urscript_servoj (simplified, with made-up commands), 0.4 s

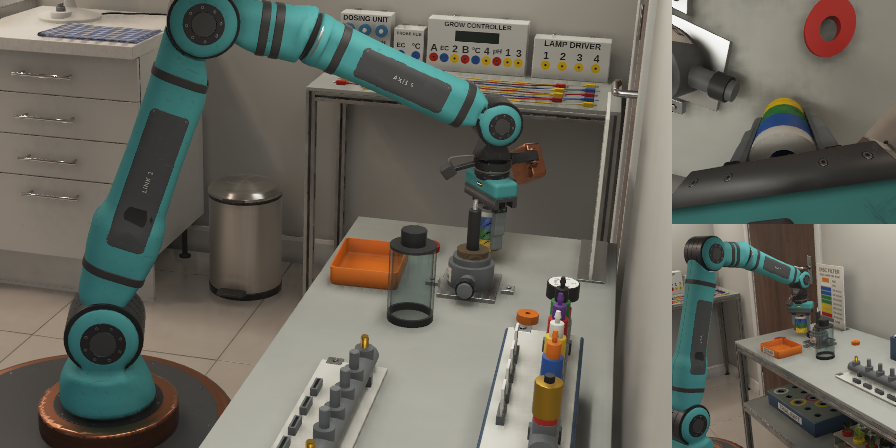R joints -30 14 100 0 66 -16, 671 356 40, 0 0 -100, -72 69 0, 55. Camera 1161 -1556 767, -36 87 -34, 92 39 2
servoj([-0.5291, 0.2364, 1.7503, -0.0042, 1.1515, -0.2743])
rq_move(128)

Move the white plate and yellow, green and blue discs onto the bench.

servoj([-0.5292, 0.2401, 1.7629, -0.0035, 1.1336, -0.2767])
rq_move(152)
